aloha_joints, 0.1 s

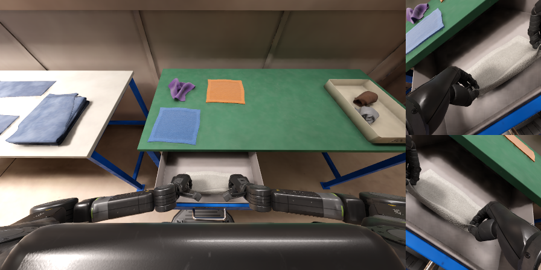R joints 24 53 -86 127 -2 -64 88, 226 -136 727, -15 14 -98, 98 10 -14, 0, tips 16 44 122, 16 59 126, 3 56 125, -12 50 121, -27 52 109. L joints 18 40 -79 124 -3 -73 82, 227 71 727, -15 -14 -98, -98 11 14, 0, tips 18 -44 122, 24 -58 126, 4 -53 124, -12 -50 122, -28 -53 109. Torso joints 333. Base. Head 0 54. Camera 70 0 1414, 57 0 -82, 0 -100 0
[0.312, 0.700, -1.384, 2.162, -0.056, -1.269, 1.430, 0.00, 0.018, -0.044, 0.122, 0.024, -0.058, 0.126, 0.004, -0.053, 0.124, -0.012, -0.050, 0.122, -0.028, -0.053, 0.109, 0.422, 0.923, -1.509, 2.212, -0.036, -1.116, 1.543, 0.00, 0.016, 0.044, 0.122, 0.016, 0.059, 0.126, 0.003, 0.056, 0.125, -0.012, 0.050, 0.121, -0.027, 0.052, 0.109, 0.333, 0.000, 0.000, 0.000, 0.000, 0.948]

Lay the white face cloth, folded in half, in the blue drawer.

[0.312, 0.700, -1.384, 2.162, -0.055, -1.269, 1.430, 0.00, 0.019, -0.066, 0.111, 0.020, -0.042, 0.119, 0.004, -0.050, 0.122, -0.012, -0.054, 0.122, -0.028, -0.055, 0.110, 0.422, 0.923, -1.509, 2.212, -0.036, -1.116, 1.544, 0.00, 0.019, 0.066, 0.111, 0.020, 0.040, 0.118, 0.004, 0.050, 0.122, -0.013, 0.053, 0.122, -0.028, 0.054, 0.110, 0.333, 0.000, 0.000, 0.000, 0.000, 0.948]
